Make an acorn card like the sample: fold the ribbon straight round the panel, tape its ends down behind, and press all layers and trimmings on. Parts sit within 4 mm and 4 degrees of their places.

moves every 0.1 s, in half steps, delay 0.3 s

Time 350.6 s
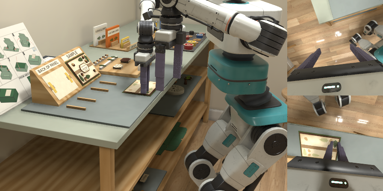C521 R505655652500600500468500405018e511568724 L522611554500600500544500590126e585565519

R500500500500500500510
R500500500500500500505
hold
hold
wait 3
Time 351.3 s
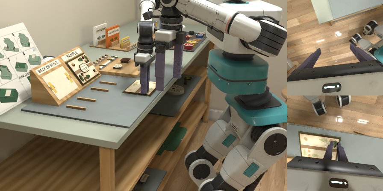C521 R505656652500600500468500405026e511568724 L522611554500600500544500590126e585565519

R500494500
R500488500
R500490500
R500496500500500500477
hold
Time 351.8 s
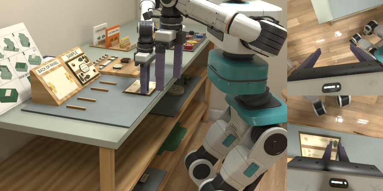C521 R505655652500600500468500405023e511568724 L522611554500600500544500590126e585565519

hold
hold
R500502500
R500508500
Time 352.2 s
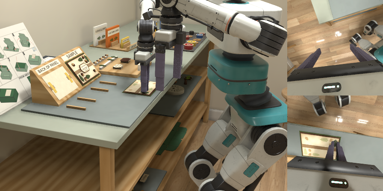C521 R505654652500600500468500405000e512567725 L522611554500600500544500590126e585565519

R500516500
R500512500
hold
hold
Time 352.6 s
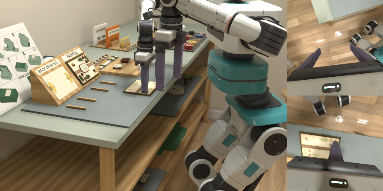C521 R505655652500600500468500405000e512568725 L522611554500600500544500590126e585565519

R500496500
R496486507500500500533
R478476532
R457474561
R439480588e523490576
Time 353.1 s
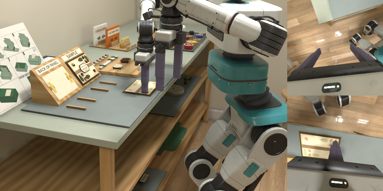C521 R505655652500600500468500405000e512568724 L523611554500600500544500590126e585565519

R430484604500498500500
R424486610
R424486610
R424486610
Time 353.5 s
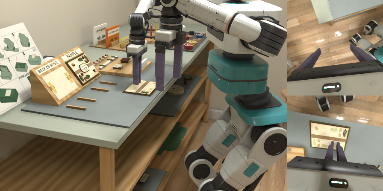C521 R494650667500600500469500405023e515566736 L522611554500600500544500590126e585565519

R424486610500498500500
R424486610e520502532
R425486608502498501500
R426484606
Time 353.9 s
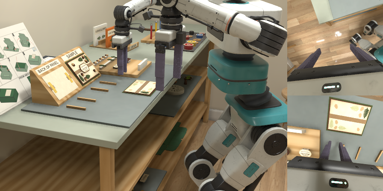C521 R480647689500600499469499405033e521568751 L522611554500600500544500590126e586565519

R430488604
R442498583
R459508556502498501500
R478514527
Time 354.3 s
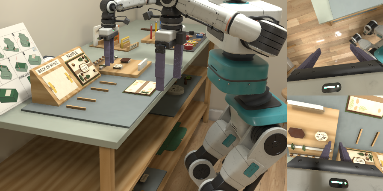C521 R463643713501600499471499404033e524569756 L523611554500600500544500590126e585565519

R492516507
R498510499
hold
hold
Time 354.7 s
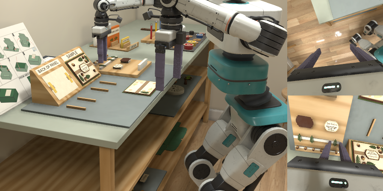C521 R454645726501600499471499404033e523572755 L522611554500600500544500590126e585565519

hold
R500514500
R501526498
R501524498500502500500
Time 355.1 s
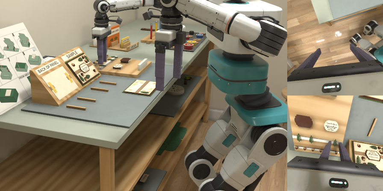C521 R454646726500600500471500404033e523572755 L522611554500600500544500590126e585565519

R501512498500502500478
hold
hold
hold
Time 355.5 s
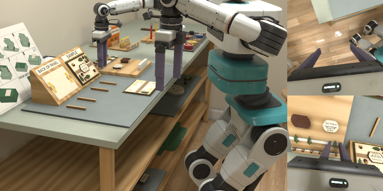C521 R454650726500600500470500404033e523574755 L522611554500600500544500590126e585565519

R500504500
hold
hold
hold
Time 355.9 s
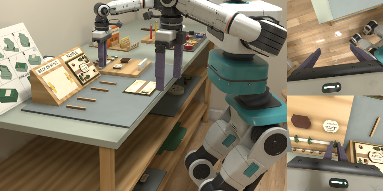C521 R454650726500600500470500405018e523574755 L523611554500600500544500590126e585565519

R501484498
R506466492500506500500
R531462464500536500500e513472511
R560474431500566500500e515470514
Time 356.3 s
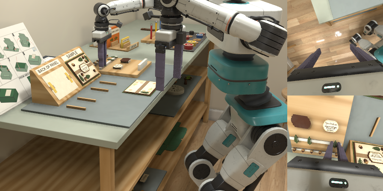C521 R454650726500600500470500404018e523574755 L523611554500600500544500590126e585565519

R574492412500582500500e513478511
R578506409498588499500e504488502
R579510407499590497500e497488492
R579510407498590499500e491484482
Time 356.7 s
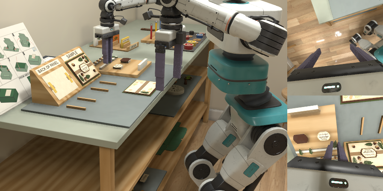C521 R463643715499600500440500420018e525569757 L523611554500600500544500590126e585565519

R580510405498592499500e487484476
R580510405498594499500e483484467
R570514416498582499500e481486462
R553518437498562499500
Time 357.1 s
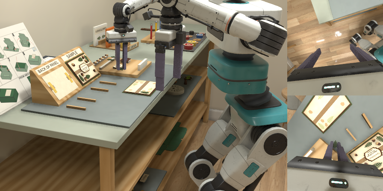C521 R478645698499600501406500466018e525565755 L522611554500600500544500590126e585565519

R534522463498538499500
R513522486498516499500
R501514498
hold
